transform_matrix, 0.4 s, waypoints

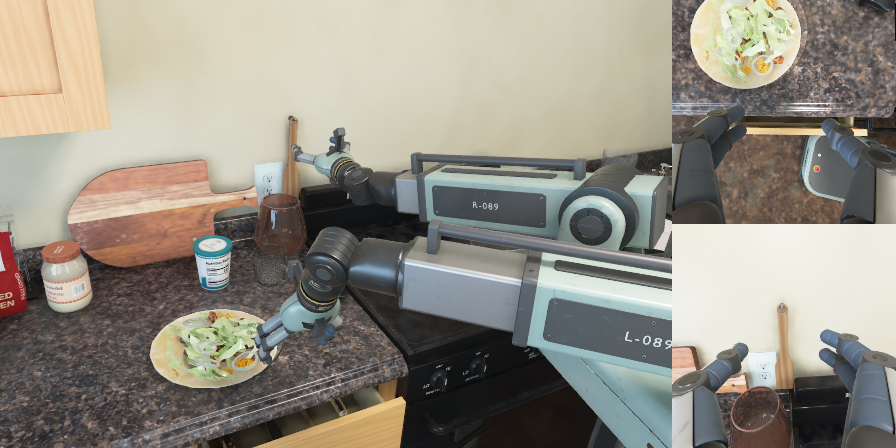R 361 -764 292, 18 -98 1, -98 -18 -1, 79, tips 0 -49 145, 12 48 146, -12 48 147. L 501 -256 132, 11 -42 -90, -98 -17 -4, 85, tips 0 52 145, 12 -51 147, -12 -50 146. Camera 640 440 707, -24 -86 -45, -97 25 5
right matrix: -0.007 -0.984 0.180 0.361 0.012 -0.180 -0.984 -0.764 1.000 -0.005 0.013 0.292; gripper: 0.079; thumb: 0.000 -0.049 0.145; index: 0.012 0.048 0.146; middle: -0.012 0.048 0.147
left matrix: 0.137 -0.984 0.112 0.501 -0.893 -0.172 -0.416 -0.256 0.429 -0.043 -0.902 0.132; gripper: 0.085; thumb: 0.000 0.052 0.145; index: 0.012 -0.051 0.147; middle: -0.012 -0.050 0.146

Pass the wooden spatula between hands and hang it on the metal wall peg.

right matrix: -0.011 -0.984 0.180 0.359 0.015 -0.180 -0.984 -0.754 1.000 -0.008 0.016 0.293; gripper: 0.080
left matrix: 0.137 -0.984 0.112 0.501 -0.893 -0.172 -0.416 -0.256 0.429 -0.042 -0.902 0.132; gripper: 0.086; middle: -0.012 -0.051 0.146
